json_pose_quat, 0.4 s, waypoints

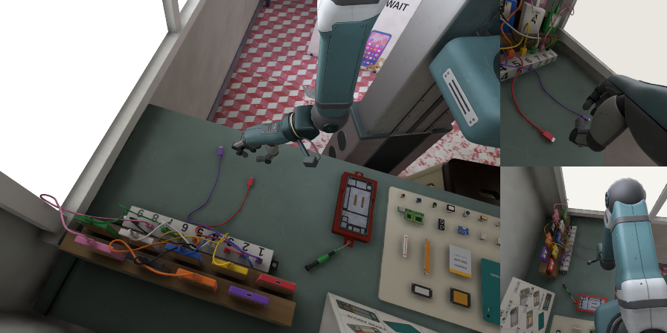R -15 -431 903, 7 -17 -98, -35 -93 13, 10, tips 18 29 107, 18 64 108, 6 43 74. Base. Camera 344 -538 1599, -43 13 -89, 14 99 7
{"arm": {"position": [-0.015, -0.431, 0.903], "rotation": [0.076, 0.980, -0.176, 0.050], "gripper": 0.010, "thumb": [0.018, 0.029, 0.107], "index": [0.018, 0.064, 0.108], "middle": [0.006, 0.043, 0.074]}, "base": [0.000, 0.000, 0.000]}

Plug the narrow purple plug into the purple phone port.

{"arm": {"position": [-0.097, -0.499, 0.831], "rotation": [0.040, 0.992, -0.102, -0.057], "gripper": 0.009, "index": [0.018, 0.063, 0.108], "middle": [0.006, 0.044, 0.074]}, "base": [0.000, 0.000, 0.002]}
